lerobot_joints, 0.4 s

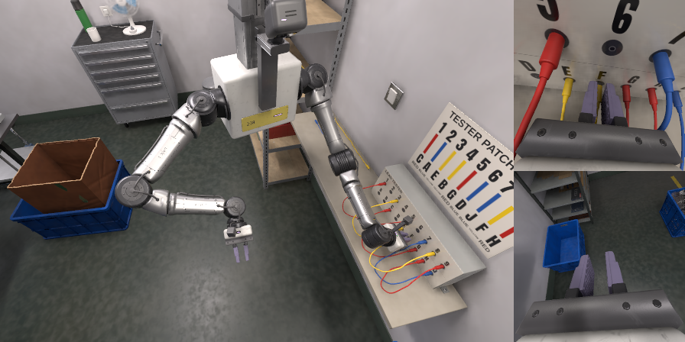R joints 68 57 -103 125 -3 -78 -76, 511 -284 174, 87 -19 -47, -21 -98 0, 21. L joints 43 6 -26 46 -40 -88 -86, 665 344 67, 20 85 -48, 97 -23 0, 11. Torso joints 454. Base. Camera 815 -336 1004, -59 23 -77, 40 92 -3
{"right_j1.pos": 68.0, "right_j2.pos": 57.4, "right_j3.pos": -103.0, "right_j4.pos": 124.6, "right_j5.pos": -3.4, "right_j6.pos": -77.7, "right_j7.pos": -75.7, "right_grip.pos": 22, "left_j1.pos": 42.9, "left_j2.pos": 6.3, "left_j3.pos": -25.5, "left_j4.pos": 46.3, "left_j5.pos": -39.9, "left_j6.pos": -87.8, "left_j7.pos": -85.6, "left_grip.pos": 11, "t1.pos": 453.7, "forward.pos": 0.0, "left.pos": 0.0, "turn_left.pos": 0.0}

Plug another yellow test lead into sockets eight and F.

{"right_j1.pos": 67.9, "right_j2.pos": 57.0, "right_j3.pos": -103.0, "right_j4.pos": 124.4, "right_j5.pos": -3.4, "right_j6.pos": -77.9, "right_j7.pos": -75.6, "right_grip.pos": 22, "left_j1.pos": 43.1, "left_j2.pos": 7.5, "left_j3.pos": -25.3, "left_j4.pos": 45.9, "left_j5.pos": -39.8, "left_j6.pos": -86.7, "left_j7.pos": -85.9, "left_grip.pos": 0, "t1.pos": 453.8, "forward.pos": 0.0, "left.pos": 0.0, "turn_left.pos": 0.0}
